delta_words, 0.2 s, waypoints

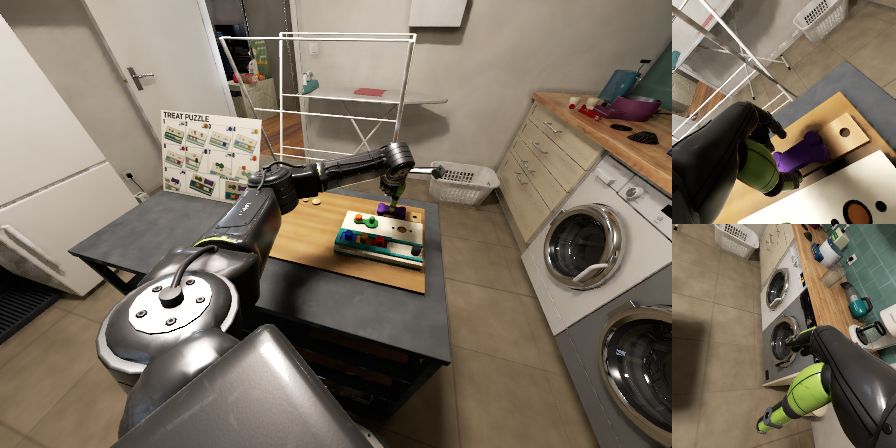R 473 162 -42, 0 100 0, 71 0 71, 96, tips 15 -12 123, 21 106 124, 4 106 125, -13 107 122, -28 104 102. L 188 437 590, 0 100 0, -28 0 -96, 31, tips 15 -15 124, 15 -78 126, 6 -43 74, -10 -40 66, -21 -39 59. Base. Head 45 42. Camera 507, 0 67 74, 100 0 0

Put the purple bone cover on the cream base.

R right 1 L left 2 down 22 tipaway 0 close 8t500494500i500506499m500500500r500500500l500500500 B500500500 E500500
